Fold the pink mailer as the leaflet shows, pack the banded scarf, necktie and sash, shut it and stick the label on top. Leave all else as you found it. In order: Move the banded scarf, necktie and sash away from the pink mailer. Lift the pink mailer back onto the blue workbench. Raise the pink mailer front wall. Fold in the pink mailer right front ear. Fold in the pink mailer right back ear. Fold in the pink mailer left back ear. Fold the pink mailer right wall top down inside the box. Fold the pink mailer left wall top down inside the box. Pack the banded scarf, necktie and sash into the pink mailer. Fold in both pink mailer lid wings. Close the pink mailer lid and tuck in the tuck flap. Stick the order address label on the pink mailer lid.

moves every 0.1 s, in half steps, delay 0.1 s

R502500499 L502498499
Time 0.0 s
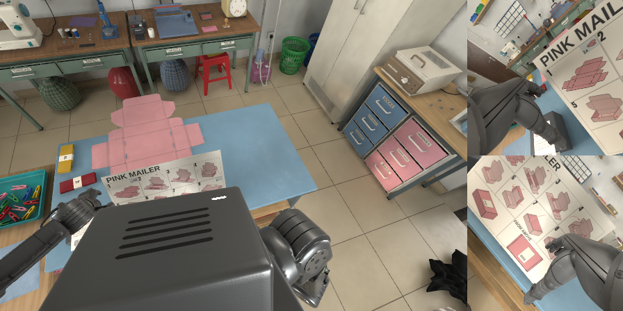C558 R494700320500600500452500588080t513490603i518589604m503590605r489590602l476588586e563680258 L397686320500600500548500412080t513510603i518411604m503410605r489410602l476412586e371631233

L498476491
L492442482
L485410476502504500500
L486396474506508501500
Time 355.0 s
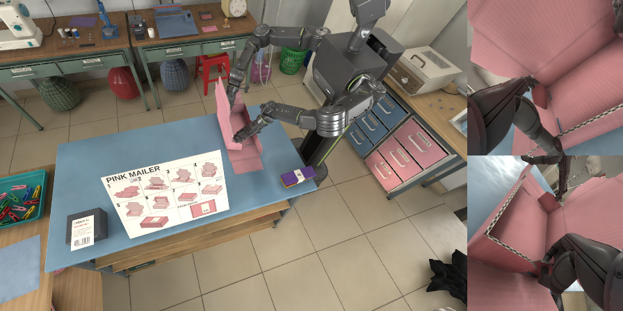C558 R507727472473596499483495402000t512530590i516541590m505538552r491536547l482535543e556665558 L533722424495600499593505536080t513531589i517389589m504389591r489389588l474395569e596641380

hold
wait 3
L500502500
L500504500
L498504500499500498500
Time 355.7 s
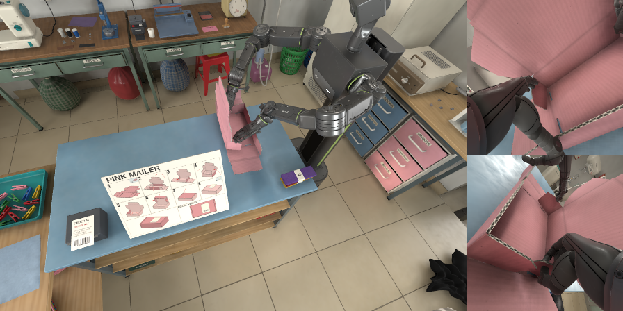C558 R507727472473596499483495402000t512530590i516541590m505538552r491536547l482535543e556665558 L532722424495600499593505536080t513531589i517389589m504389591r489389588l474395569e596641380

hold
hold
hold
L500504502503498495500
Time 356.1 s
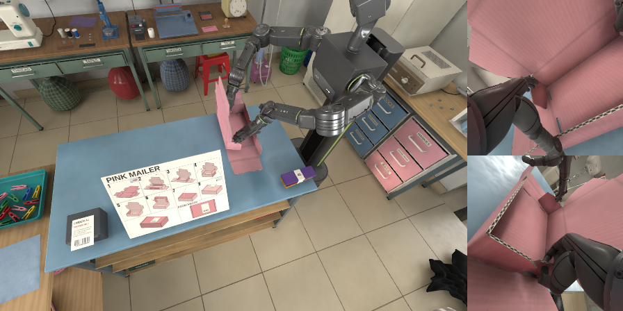C558 R507727472473596499483495402000t512530590i516541590m505538552r491536547l482535543e556665558 L532723423496600498593504535080t513531589i517389589m504389591r489389588l474395569e596641381

L499506504507496487500
L501510504509496482500
L501512502510496478500
L502512499510498478500
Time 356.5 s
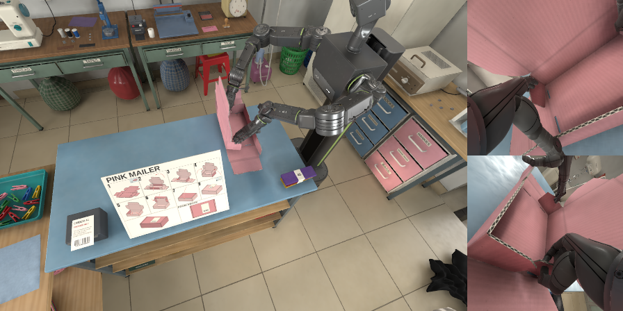C558 R507727472473596499483495402000t512530590i516541590m505538552r491536547l482535543e556665558 L533724424504600502593496537080t512531589i517389589m504389591r489388587l474395569e595641381

L502512499510500478500m499500500r501501501
L503512497508500477500r502501501
L503514497510500478500m497500500
L505514497510500478500r502502502
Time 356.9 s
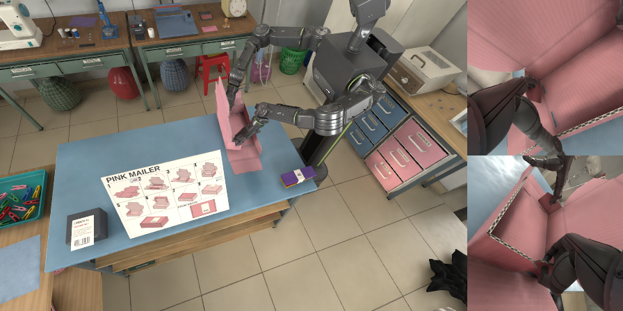C558 R507727472473596499483495402000t512530590i516541590m505538552r491536547l482535543e556665558 L533725424515599506592484537080t513531589i517389589m505389591r488388587l474395569e595641382

L505514497510500478500m496500500
L505510497r503503502
Lm495500500
L502506499501498496500
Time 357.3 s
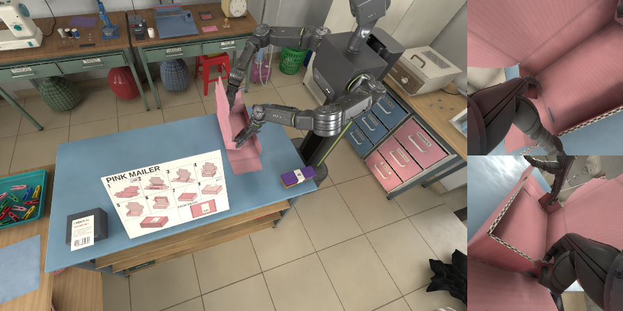C558 R507727472473596499483495402000t512530590i516541590m505538552r491536547l482535543e556665558 L534727424527596511589471535080t514531589i517389589m506390591r488388587l474395569e594643382

Lt499499501r504503502
Lm494500501r504503503
hold
Lm493500500
L502506499501500496500r505504503
L503510497504500493500m492500499
L505512497505500489500t499500500
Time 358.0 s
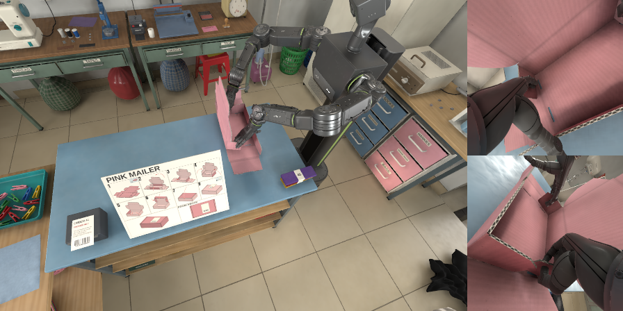C558 R507727472473596499483495402000t512530590i516541590m505538552r491536547l482535543e556665557 L534727424527596511589470535080t513531589i517389589m505389591r488388587l474395569e594643382

L505514497506498485500r505505503
L507516498506498483500t499500500m491500500e494510507
L509518498509498482500r506505503e494510507
L509518496509498480500e495516505
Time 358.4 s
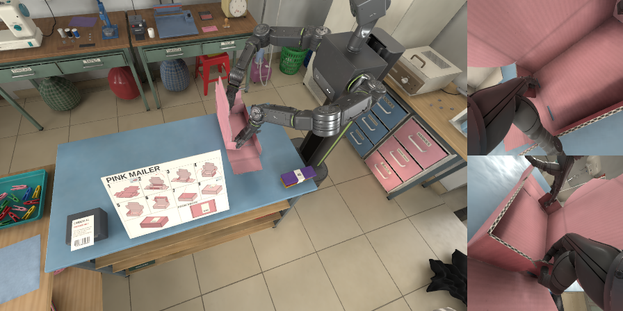C558 R507727472473596499483495402000t512530590i516541590m505538552r491536547l482535543e556665557 L535727424532594513587465535080t513531589i517389589m505389591r488388587l474395569e593644383

L511520497509498480500m490501500r506506504
L511520499509498480500r507507505
L511520499
Lm489501500r507508506
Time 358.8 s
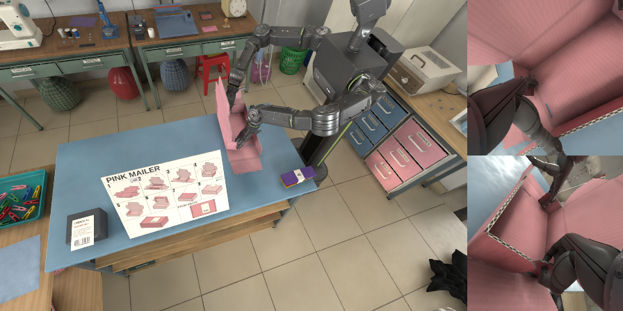C558 R507727472473596499483495402000t512530590i516541590m505538552r491536547l482535543e556665557 L535727424539591515585458533080t512531589i517389589m505389590r488387585l474395569e593645384

L509520498r508508507
R501516502 Lm489502501r508509507
hold
Lm488502500r509510507
